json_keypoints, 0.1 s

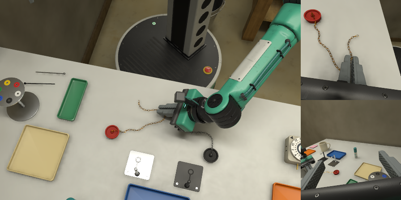R 575 -11 1089, 36 93 -7, 93 -36 5, 110. L 408 376 826, 33 -67 -66, -90 -44 0, 4. Camera 654 618 1652, -27 -32 -91, -74 67 -2
{"right": {"points": [531.4, -122.5, 1097.9, 513.9, 12.3, 1086.0, 635.2, -34.1, 1092.3]}, "left": {"points": [368.7, 457.3, 904.9, 397.0, 371.0, 825.6, 418.7, 381.5, 825.5]}}

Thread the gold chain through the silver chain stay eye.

{"right": {"points": [531.3, -122.7, 1097.7, 513.8, 12.1, 1086.0, 635.1, -34.3, 1092.3]}, "left": {"points": [382.1, 450.8, 925.0, 414.4, 364.0, 847.6, 437.3, 377.3, 846.7]}}
